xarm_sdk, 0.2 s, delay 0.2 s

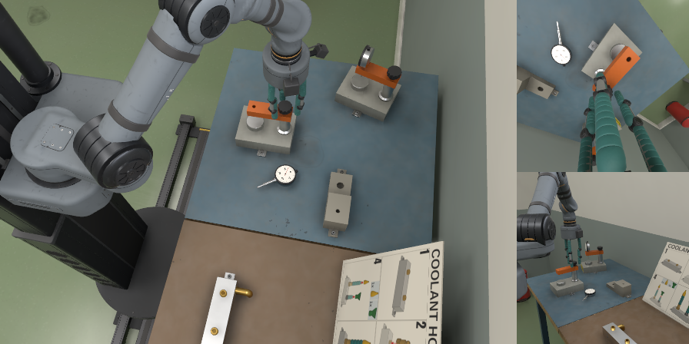R 466 290 146, 0 0 -100, -99 17 0, 50. Base. Camera 561 -326 1074, -12 41 -90, 98 20 -4
arm.set_servo_cartesian([466.5, 289.5, 145.7, -180.0, 0.0, -99.7])
arm.set_gripper_position(334)
base.move(0.0, 0.0, 0.0)

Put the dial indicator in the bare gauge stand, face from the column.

arm.set_servo_cartesian([467.1, 283.5, 173.2, -180.5, -0.5, -95.9])
arm.set_gripper_position(380)
